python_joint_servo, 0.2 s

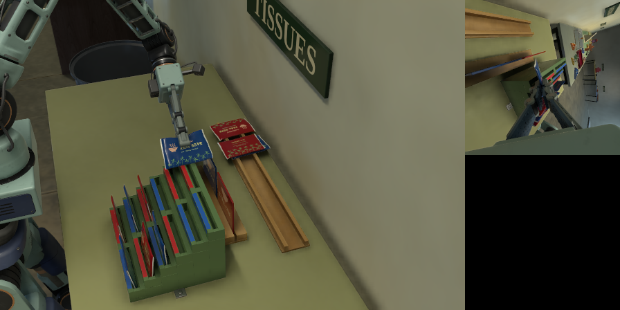R joints -36 42 -6 106 -43 73 59, 440 19 194, -1 -82 -57, -1 -57 82, 3. Torso joints 432. Base. Camera 218 -1031 971, 25 75 -61, 95 -32 -1
arm.servo_j([-0.628, 0.733, -0.109, 1.847, -0.752, 1.274, 1.037])
arm.gripper.move(0.003)
torso.move(0.432)
base.move(0.000, 0.000, 0.000)

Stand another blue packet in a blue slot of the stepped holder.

arm.servo_j([-0.623, 0.720, -0.110, 1.850, -0.746, 1.275, 1.032])
